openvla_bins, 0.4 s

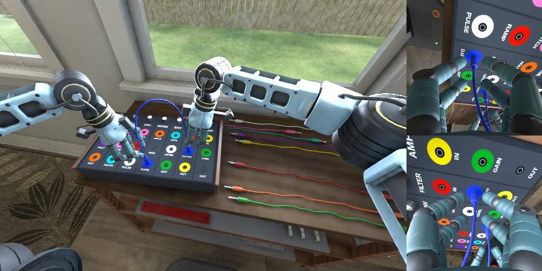R -33 8 534, -26 66 71, 9 75 -66, 21, tips 19 -19 131, 19 19 131, -19 18 131, -19 -18 131. L -202 46 498, 26 63 74, -10 -74 67, 20, tips 19 19 131, 19 -18 131, -19 -18 131, -19 18 131. Base. Camera 535, 0 -67 -75

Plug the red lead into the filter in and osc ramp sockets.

128 78 72 130 138 120 49 128 128 128 128 128 128 128 128 128 128 128 128 128 78 72 127 118 137 47 128 128 128 128 128 128 128 128 128 128 128 128 128 128 128
